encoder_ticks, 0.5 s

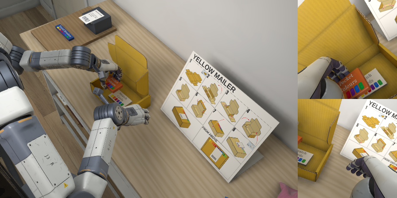R joints -3 58 -31 127 21 -53 62, 411 -229 987, 1 24 -97, 100 -4 0, 86, tips 15 -4 125, 21 97 126, 4 97 125, -12 98 121, -27 95 107. L joints 16 6 -50 104 -14 -89 54, 468 -9 973, 0 0 -100, -100 -8 0, 50, tips 16 -15 124, 21 -80 125, 4 -80 125, -12 -79 122, -27 -76 109. Torso joints 899. Base. Camera 72 -798 1907, 38 51 -77, 80 -60 0
2010,2709,1697,3491,2281,1439,2755,86,15,-4,125,21,97,126,4,97,125,-12,98,121,-27,95,107,2232,2112,1483,3234,1888,1041,2658,50,16,-15,124,21,-80,125,4,-80,125,-12,-79,122,-27,-76,109,899,0,0,2048

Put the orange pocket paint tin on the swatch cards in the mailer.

2010,2709,1698,3490,2283,1442,2755,86,15,-4,124,21,97,126,4,98,125,-12,98,122,-27,98,105,2235,2078,1473,3055,1862,1188,2706,35,15,-33,121,21,-69,124,4,-74,124,-13,-75,121,-27,-76,109,899,0,0,2048
